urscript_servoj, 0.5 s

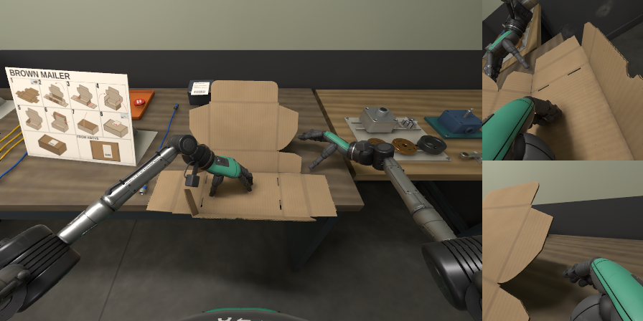R joints 33 28 -15 51 104 -53 -41, 604 -232 43, 9 75 -66, 94 17 31, 96, tips 15 -12 123, 21 104 125, 4 106 125, -13 107 122, -28 104 102. L joints 36 26 -45 85 70 -68 -46, 457 32 16, -5 -4 -100, -18 98 -3, 96, tips 15 12 123, 21 -106 124, 4 -106 125, -12 -107 121, -28 -104 102. Torso joints 354. Base. Head 0 46. Camera 95 0 551, 67 0 -74, 0 -100 0
servoj([0.5738, 0.4863, -0.2594, 0.8937, 1.8160, -0.9325, -0.7091]) # right
rq_move(0) # right
set_thumb([0.015, -0.012, 0.123]) # right
set_index([0.021, 0.104, 0.125]) # right
set_middle([0.004, 0.106, 0.125]) # right
set_ring([-0.013, 0.107, 0.122]) # right
set_little([-0.028, 0.104, 0.102]) # right
servoj([0.6266, 0.4465, -0.7912, 1.4884, 1.2207, -1.1934, -0.8055]) # left
rq_move(0) # left
set_thumb([0.015, 0.012, 0.123]) # left
set_index([0.021, -0.106, 0.124]) # left
set_middle([0.004, -0.106, 0.125]) # left
set_ring([-0.012, -0.107, 0.121]) # left
set_little([-0.028, -0.104, 0.102]) # left
set_torso([0.354])
set_base([0.000, 0.000, 0.0000])
set_head([-0.0014, 0.7987])

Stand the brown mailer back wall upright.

servoj([0.6049, 0.3957, -0.2551, 0.8006, 1.8146, -0.7948, -0.4734]) # right
set_index([0.021, 0.106, 0.125]) # right
servoj([0.6521, 0.4245, -0.8216, 1.4380, 1.2077, -1.1975, -0.8961]) # left
set_middle([0.004, -0.107, 0.126]) # left
set_base([0.000, 0.000, 0.0002])
